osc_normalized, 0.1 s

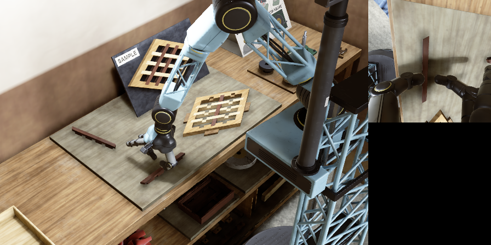R 423 421 79, 17 2 -99, 98 13 17, 20, tips 0 -23 158, 30 125 157, 0 20 160, -30 122 159. Camera -730 1254 1450, 59 -49 -64, -64 -77 0

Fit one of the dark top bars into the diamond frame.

[-0.011, -0.001, -0.040, 0.000, 0.000, 0.000, 0.74, 0.000, 0.000, 0.000, 0.000, 0.000, 0.000, 0.000, 0.000, 0.000, 0.000, 0.000, 0.000]
